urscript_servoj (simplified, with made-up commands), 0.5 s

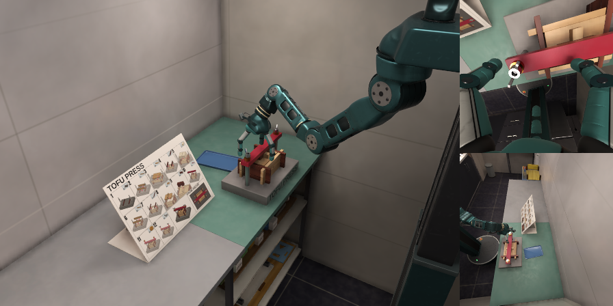R joints 33 36 75 38 -97 116, 542 -216 207, 0 0 -100, -75 -66 0, 127, tips 0 -72 152, 62 36 153, -62 36 153. Torso joints 835. Base. Camera 28 987 1001, 40 -75 -53, -89 -47 -1
servoj([0.5699, 0.6335, 1.3095, 0.6713, -1.6881, 2.0182])
rq_move(36)
set_thumb([0.000, -0.072, 0.152])
set_index([0.062, 0.036, 0.153])
set_middle([-0.062, 0.036, 0.153])
set_torso([0.835])
set_base([0.000, 0.000, 0.0000])

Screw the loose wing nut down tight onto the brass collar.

servoj([0.6544, 0.6915, 1.2026, 0.6950, -1.7134, 1.9081])
rq_move(34)
set_index([0.063, 0.036, 0.153])
set_middle([-0.063, 0.036, 0.152])
set_base([0.000, 0.000, -0.0001])
